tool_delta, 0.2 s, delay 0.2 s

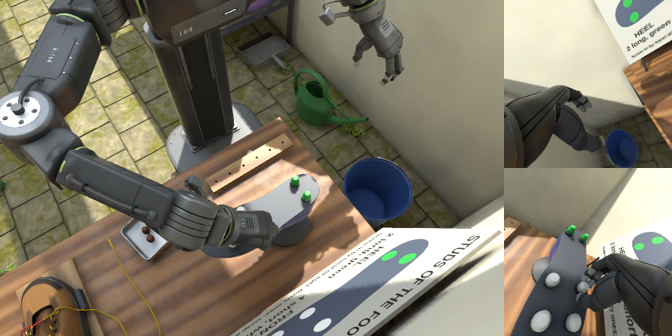R -19 667 187, -3 100 -1, 98 3 17, 18, tips 13 24 104, 20 56 106, 5 54 104, -8 33 52, -18 33 46. L 225 578 501, 0 100 -1, -76 0 65, 53, tips 13 -7 104, 20 -72 106, 5 -72 105, -8 -34 55, -18 -33 50. Base. Camera 864, -3 90 44, 100 4 0

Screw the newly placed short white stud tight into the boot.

R501502500497500440482t502520493i498488496m499491497r500501501l500500501 L499499500500500500499t500500500i500500500m500500500r500499500l500500500 B500500500
